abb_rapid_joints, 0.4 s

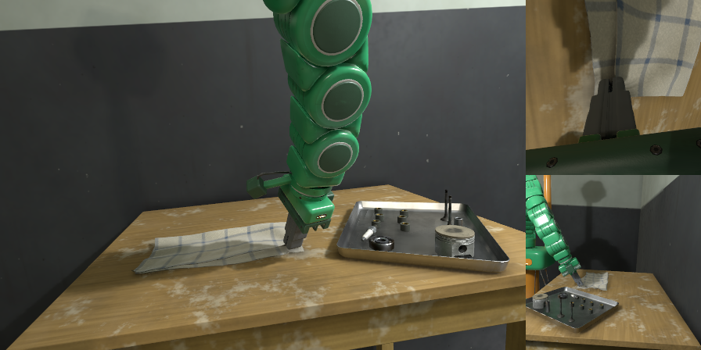R joints -51 17 16 22 20 11 -9, 516 522 772, -15 48 -87, -25 83 50, 2. Camera 415 1 985, 10 98 -16, 99 -12 -8
MoveAbsJ [-51.1,17.2,15.9,22.0,19.8,11.1,-8.7], vmax, fine, tool0;
g_MoveTo 2.0;

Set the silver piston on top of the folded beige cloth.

MoveAbsJ [-47.0,16.0,10.8,22.2,19.2,12.2,-2.0], vmax, fine, tool0;
g_MoveTo 18.0;
